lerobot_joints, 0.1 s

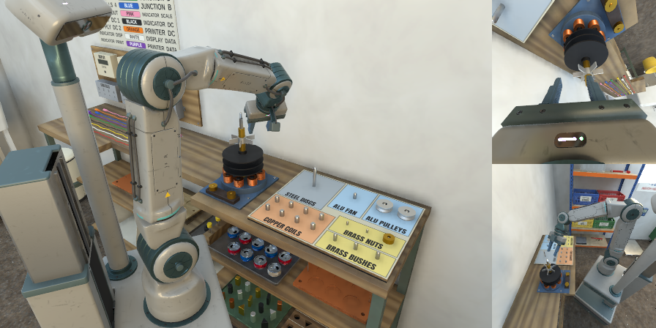R joints -16 -1 13 110 37 57 -77, 389 315 237, 0 58 -81, -100 2 1, 48. Torso joints 370. Base. Camera 78 -622 668, 23 84 -49, 96 -29 -4
{"j1.pos": -16.2, "j2.pos": -0.5, "j3.pos": 13.1, "j4.pos": 110.3, "j5.pos": 37.4, "j6.pos": 56.8, "j7.pos": -76.8, "grip.pos": 44, "t1.pos": 370.3, "forward.pos": 0.0, "left.pos": 0.0, "turn_left.pos": 0.0}

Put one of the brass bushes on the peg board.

{"j1.pos": -18.6, "j2.pos": -2.3, "j3.pos": 15.3, "j4.pos": 112.7, "j5.pos": 41.8, "j6.pos": 53.6, "j7.pos": -76.8, "grip.pos": 44, "t1.pos": 370.3, "forward.pos": 0.1, "left.pos": 0.0, "turn_left.pos": 0.0}
